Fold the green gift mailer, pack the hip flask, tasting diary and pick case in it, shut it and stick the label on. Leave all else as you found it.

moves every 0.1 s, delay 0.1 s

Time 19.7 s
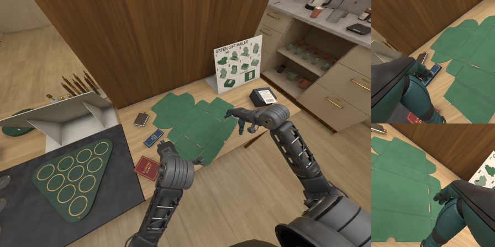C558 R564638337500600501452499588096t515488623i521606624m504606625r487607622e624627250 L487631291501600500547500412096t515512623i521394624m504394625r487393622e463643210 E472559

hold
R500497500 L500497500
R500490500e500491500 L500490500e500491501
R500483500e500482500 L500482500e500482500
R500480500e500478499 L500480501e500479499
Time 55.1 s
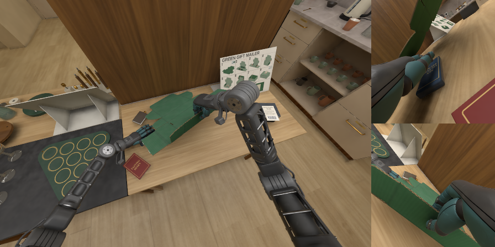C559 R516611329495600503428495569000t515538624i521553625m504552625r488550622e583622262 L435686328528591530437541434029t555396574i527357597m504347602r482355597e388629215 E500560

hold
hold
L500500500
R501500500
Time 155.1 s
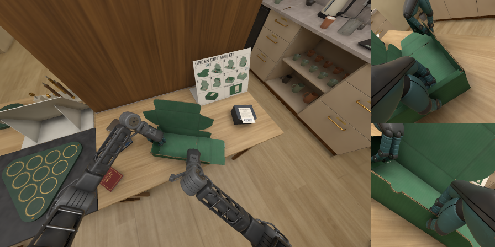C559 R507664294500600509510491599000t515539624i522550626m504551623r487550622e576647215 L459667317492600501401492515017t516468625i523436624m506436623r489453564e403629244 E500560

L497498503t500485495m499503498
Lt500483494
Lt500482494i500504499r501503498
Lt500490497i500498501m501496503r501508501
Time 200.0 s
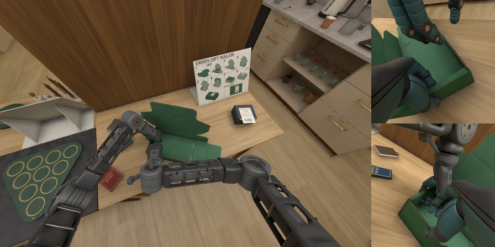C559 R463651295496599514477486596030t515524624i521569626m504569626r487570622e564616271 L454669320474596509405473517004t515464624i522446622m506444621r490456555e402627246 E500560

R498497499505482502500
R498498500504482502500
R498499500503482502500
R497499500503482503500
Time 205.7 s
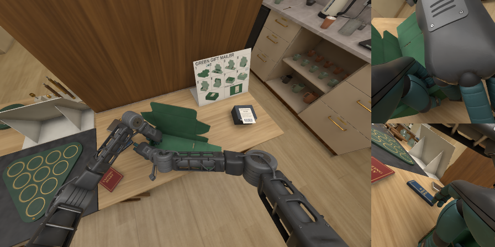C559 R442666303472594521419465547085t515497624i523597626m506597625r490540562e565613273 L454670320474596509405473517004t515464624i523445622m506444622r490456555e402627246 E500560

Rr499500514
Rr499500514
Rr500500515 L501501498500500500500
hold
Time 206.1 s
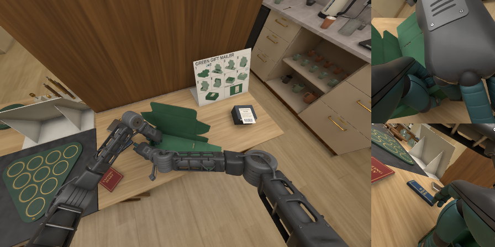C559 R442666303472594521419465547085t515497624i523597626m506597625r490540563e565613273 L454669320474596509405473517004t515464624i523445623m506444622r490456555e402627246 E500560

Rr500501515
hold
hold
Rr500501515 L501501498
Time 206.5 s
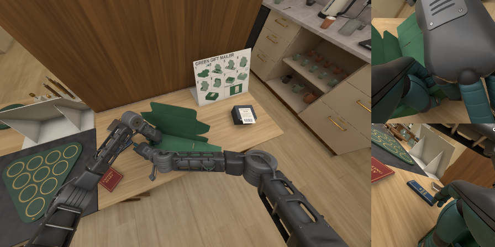C559 R442666303472594521419465547085t515497624i523597626m506597625r490539564e565613273 L454669320474596509405473517004t515463624i523445623m506443622r490456555e402627246 E500560

hold
hold
Lt504469486i498512495m499509496
L501501498500500500500
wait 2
Rr499501514
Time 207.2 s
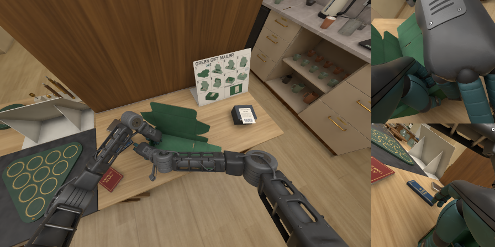C559 R442666303472593522419465547085t515497624i523597626m506597625r491539564e565613273 L454669320475596509405473517004t516463624i523445623m506443622r490457556e402627246 E500560

Lt503476490i498509496m500507497
R503516498497501501500 Lt501492498i499503499m500502499
R503510499498501501500 Lt500501500i500499500m500499500
R502505499498500501500 L501501499499499500500t500503500i501497500m500497500
R502500500499500500500 L501500500499499499500t500504499i501495500m500494500
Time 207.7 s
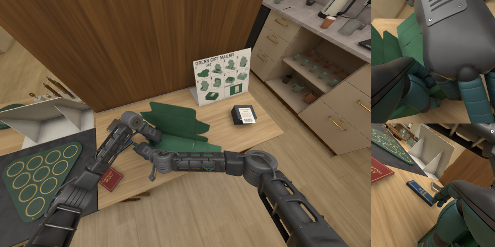C559 R442665302472594522419465547085t515497624i523597626m506597625r490539568e565613273 L454669320474596509405473517008t515466625i523444623m506443622r490457556e401627246 E500560

R505490498 L501498500t500512499i501486502m500488502r500502504
R510479495r500503505 L500495500500500499500t500513499i500490502m500491502r500503506
R519471493497500500500r500501495e522483508 L499486501499501495500t500508500i500493502m500494502r500502508
R528471493496501498500r500501491e528478509 L499477501497501491500t500501500i499498501m500498501
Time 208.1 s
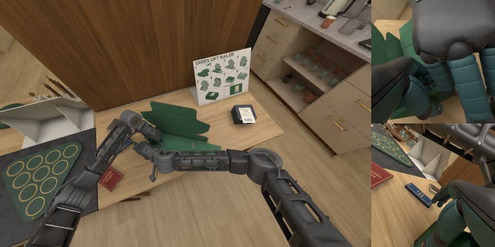C559 R447656300473594520419466548085t515497624i523597626m506597625r490541576e571609276 L454666320479597507404478517032t515479624i524432625m506431624r490460562e401626247 E500560

R537473494495502496500r500500492e532476507 L498473501496502490500m500498501r500500504
R543476494493503495500r500499494e536475505 L498474501496502489500i500499500
R548482496494502495500 L499476501496502488500
R550489499496500496500 L499480500496501488500
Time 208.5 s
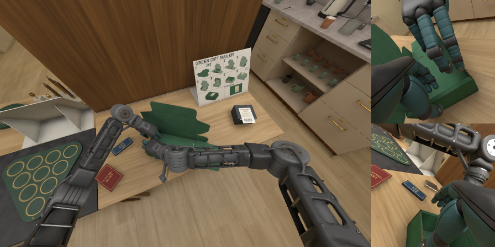C559 R462647298478597515419474553085t515497624i523597626m506597625r490541568e582601278 L454656320493600503402492520032t515477624i524430625m506430625r490460566e400625248 E500560

R551494502497499496500 L501488496497494492500
R552497503497499496500e544477487 L505496492499486496500
R553498502497499496500e544477483 L507500489500482498500
R553498502497499497500e543477479 L507500489500482499500
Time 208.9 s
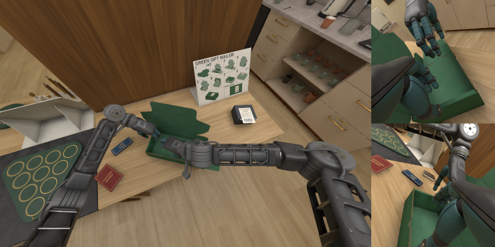C559 R485644299484598511417481553085t515497624i523597626m506597625r490540567e601593274 L455651318503600500400503507032t515477624i524430625m506430625r490460566e399626245 E500560

R552497503498498497500 L506499490500482499500
R552497503498498497500 L506498491500482499500
R552501502498498498500 L506498490500482499500
R552504502498498498500 L507499490500482499500
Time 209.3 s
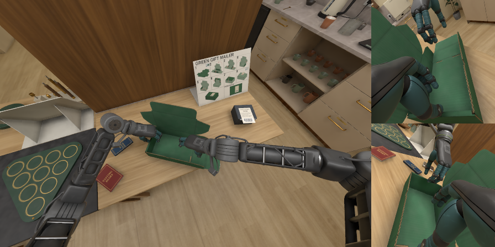C559 R508643300487599508415485551085t515497624i523597626m506597625r490540566e619583263 L458651314504600501402505480032t515477624i524430625m506430625r490460566e397630235 E500560

R552505502499497498500 L507499490500482498500
R551506502499497499500e526482466 L506499490500482499500
R551507502499497499500 L506500489500482499500
R552506502499497498500 L507500490501482499500
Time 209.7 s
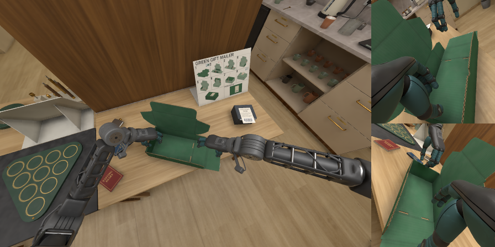C559 R533646301489599506413488547085t515497624i523597626m506597625r490540566e635574244 L462650309506600503413507451032t515477624i524430625m506430625r490460566e397634224 E500560

R552506501499496498500 L507501490501482500500
R552506501499496499500 L508502490500482500500
R552506502499497499500 L508502490500482500500e513511482
R552506502499497499500 L507502491501482500500
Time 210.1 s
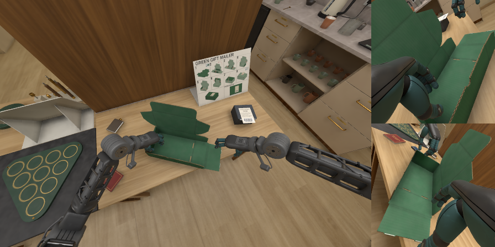C559 R554648302491599504411490544085t515497624i523597626m506597625r490540566e640573233 L464650305506600505428507431032t515477624i524430625m506430625r490460566e399637218 E500560

R552506501499496499500 L507502490501482500500
R548505501500496499500 L507503490500482500500
R530503501500498499500 L508503490500483500500
L508502491500483500500
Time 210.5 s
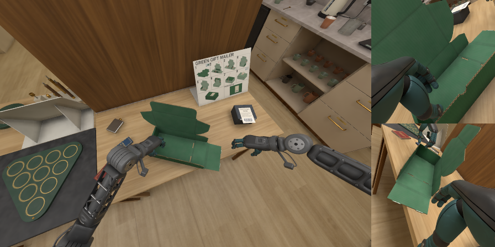C559 R575650302492600504409491540085t515497624i523597626m506597625r490540566e643572222 L467651301504600507449508414032t515477624i524430625m506430625r490460566e405641210 E500560

R500500501 L507502491500482500500
L507502490501482500500
R500500500 L508503490501482500500
L508502491500483501500
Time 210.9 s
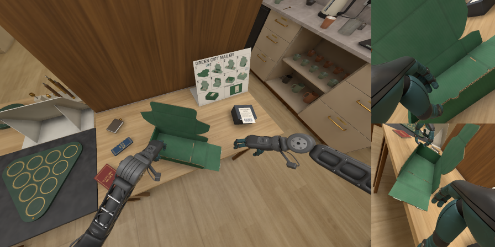C559 R576650302492600503409491540085t515497624i523597626m506597625r490540566e643572221 L471652296503600509478509403032t515477624i524430625m506430625r490460566e417645202 E500560

L505501495500490501500
hold
hold
L499500500500500500500
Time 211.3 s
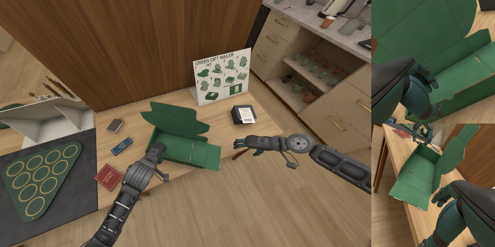C559 R575650302492600503409491540085t515497624i523597626m506597625r490540566e643572221 L472652295501600509487509401032t515477624i524430625m506430625r490460566e421646200 E500560

L500502500t500496500i500505500m500505500
L499512501501501500500
L498523501502503500500t500496500i500505500m500505500
L499526500t500497500i500505500m500505500
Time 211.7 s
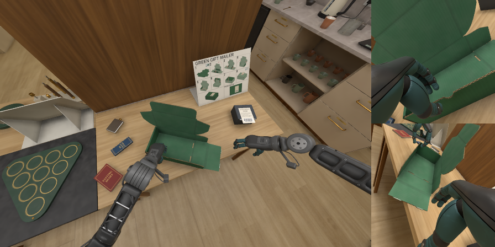C559 R576650303492600503409491540085t515497624i523597626m506597625r490540566e643572221 L472656295502600510486510402025t515474624i524434625m506434625r490460566e420646199 E500560

L500522500t500497500i500505500m500505500
L500512501t500497500i500505500m500505500
L500504500t500497500i500505500m500505500
Lt500496500i500505500m500505500
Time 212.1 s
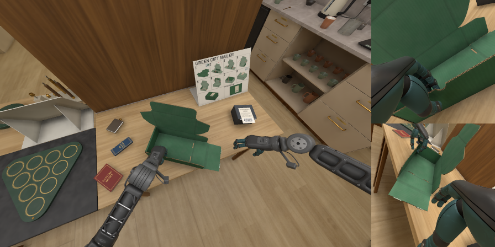C559 R575650302492600503409491540085t515497624i523597626m506597625r490540566e643572221 L472663296502599511484511402016t515471624i524440625m506440625r490460566e417645195 E500560

Li500506500m500505500
Lt500496500i500506500m500505500
Lt499496500i500506500m500505500
L500499501t499496500m500505499
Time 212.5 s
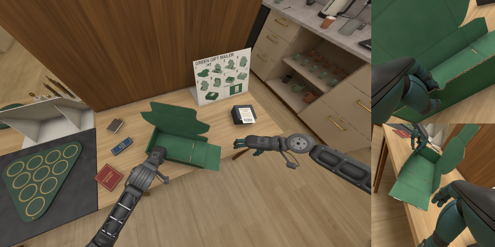C559 R575650302492600503409491540085t515497624i523597626m506597625r490540566e643572221 L472663295502599511484511402004t515466624i524447626m506446626r490460566e417645195 E500560

L501499501t500496500
Lt500499500i499503499m500501499
Lt502487496i497508497m499506497r500500499
Lt503476489i496513494m499511493r500500497
Lt504468484i495517492m499515491
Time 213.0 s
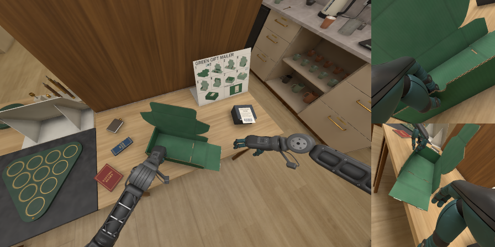C559 R575650302492600503409491540085t515497624i523597626m506597625r490540566e643572221 L472663296502599511484511402000t515464624i524450626m506449625r490460566e418645195 E500560

Lr500500497
Lr500500497
R504501508500499500500 L504499502i495517492
R512502522500496500500 L510498505500498500500m500515492r500499497
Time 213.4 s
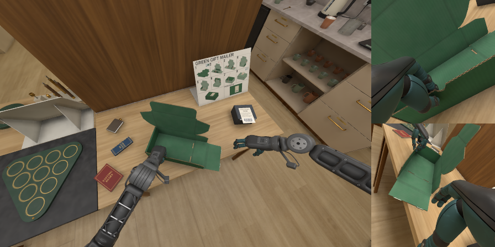C559 R575650302492600503409491540085t515497624i523597626m506597625r490540566e643572221 L472663296502599511484511402000t514462623i523451625m505449624r490460562e418645195 E500560

R517502532500494500500 L517497510500496500500
R519501535500494500500 L523498512500495500500r500499497e521506517
R519502534500494500500e490502529 L526500513500495500500e514504525
R518503534500494500500 L527500513500495500500e507502533
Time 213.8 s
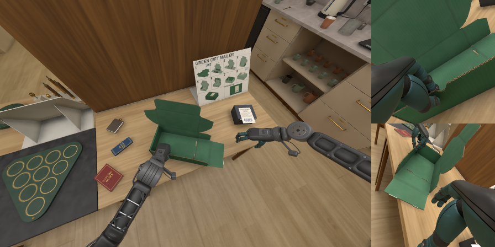C559 R582651314492600502406491533085t515497624i523597626m506597625r490540566e641574231 L479662299502599511489511401000t515462624i525451625m506450625r490459558e425647200 E500560

R518502535501493500500 L526499515500494500500r500499498e506500535
R518502534501493500500 L525499514500494500500e508498532
R519502534500494499500 L524501512500495499500e508497528
R519503534500494499500 L520502510500496499500e506497525
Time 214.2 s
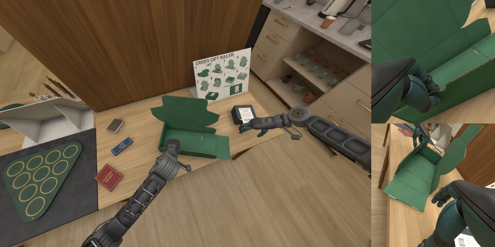C559 R591652331491600502403491522085t515497624i523597626m506597625r490540566e632576248 L491662306500599511499511401000t515462624i525451625m506450625r490458556e429647218 E500560

R514502526500496499500 L513502507e503498519
R506501512 L506501503500499500500e501499509
R502500502500500500500
L500500499
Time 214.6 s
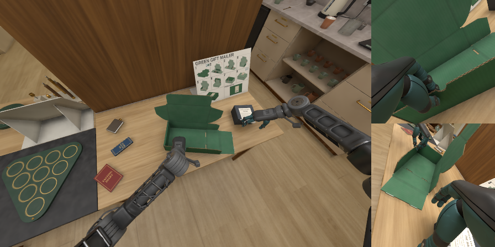C559 R595653340491600501402491517085t515497624i523597626m506597625r490540566e628578255 L496663308500599511502511401000t515462624i525451625m506450625r490457555e430646222 E500560

hold
hold
hold
Rt516509502i501508498m500504500r500500501
